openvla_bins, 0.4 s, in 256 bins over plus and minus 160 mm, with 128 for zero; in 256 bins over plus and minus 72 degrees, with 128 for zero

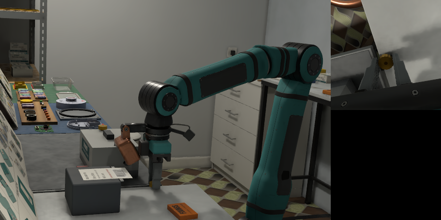R -29 189 1322, -6 98 20, 29 21 -93, 26. Base. Camera 465, 6 -98 -20

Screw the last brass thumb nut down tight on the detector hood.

130 88 120 128 128 128 0 128 128 128
